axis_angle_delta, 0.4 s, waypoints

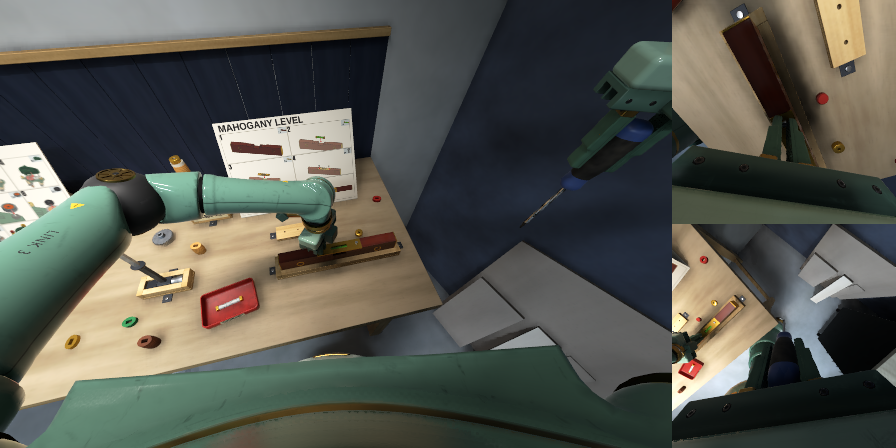R 334 -372 432, 0 -2 -100, -30 -95 2, 29. L 418 19 82, 1 0 -100, 88 -47 1, 8. Base. Head -4 54. Camera 108 -4 627, 58 -4 -81, -6 -100 0

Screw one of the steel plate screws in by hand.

right position: 0.0 -0.1 0.0; gripper: 0.0
left position: -0.1 -0.1 0.0; rotation: 0.01 0.00 -1.00 23.6; gripper: 0.0
base: 0.0 0.0 0.0
head: -0.1 0.0
